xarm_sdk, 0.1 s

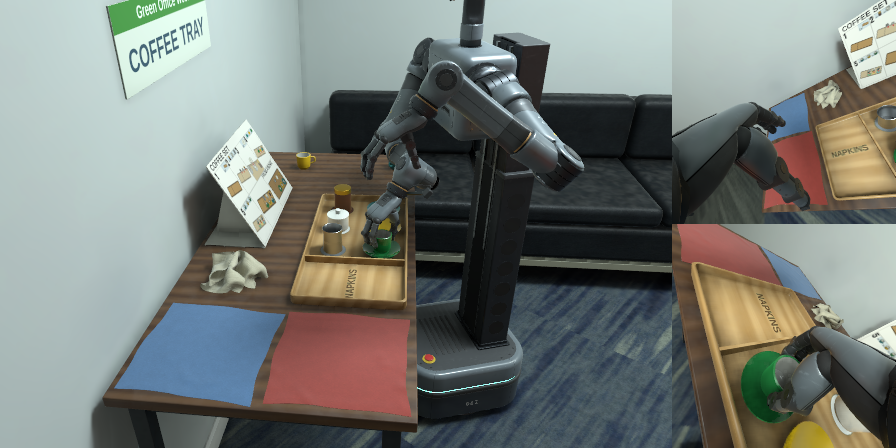R 365 213 49, 0 0 -100, 94 33 0, 47, tips 17 14 123, 26 77 124, 6 78 125, -14 43 56. L 416 441 381, 0 0 -100, -100 0 0, 96, tips 17 13 122, 29 -106 123, 6 -107 125, -18 -107 121. Base. Camera 759 1527 868, -17 -86 -49, -98 20 -2
right.set_servo_cartesian([365.4, 213.0, 49.3, 180.0, -0.1, 109.4])
right.set_gripper_position(420)
right.move_thumb(16.7, 13.6, 123.4)
right.move_index(26.3, 77.4, 124.5)
right.move_middle(5.6, 77.6, 124.6)
right.move_ring(-13.6, 42.9, 56.3)
left.set_servo_cartesian([416.2, 440.9, 380.7, 180.0, 0.0, -90.0])
left.set_gripper_position(850)
left.move_thumb(16.8, 12.6, 122.0)
left.move_index(29.1, -106.0, 123.5)
left.move_middle(5.6, -106.9, 124.6)
left.move_ring(-18.0, -107.0, 121.0)
base.move(0.0, 0.0, 0.0)

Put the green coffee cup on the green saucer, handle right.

right.set_servo_cartesian([365.4, 213.1, 49.0, 180.1, -0.1, 109.3])
right.set_gripper_position(290)
right.move_thumb(17.8, 27.4, 121.6)
right.move_index(25.4, 70.2, 124.0)
right.move_middle(5.6, 71.3, 123.4)
right.move_ring(-13.5, 43.0, 56.2)
left.set_servo_cartesian([416.3, 440.8, 380.7, 180.0, 0.0, -90.0])
